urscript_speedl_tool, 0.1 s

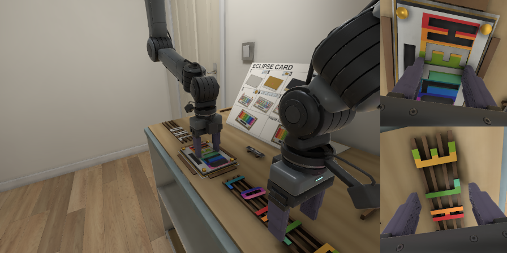R 164 296 241, 0 100 0, -90 0 -43, 74. L 33 314 542, 0 100 0, 90 0 43, 59. Base. Camera 348, -3 38 92, 100 8 0

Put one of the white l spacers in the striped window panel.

speedl(in_tool([0.000, 0.000, 0.000, 0.00, 0.00, 0.00]), a=5) # right
rq_move(54) # right
speedl(in_tool([0.000, 0.000, 0.000, 0.00, 0.00, 0.00]), a=5) # left
rq_move(55) # left
set_base([0.000, 0.000, 0.00])
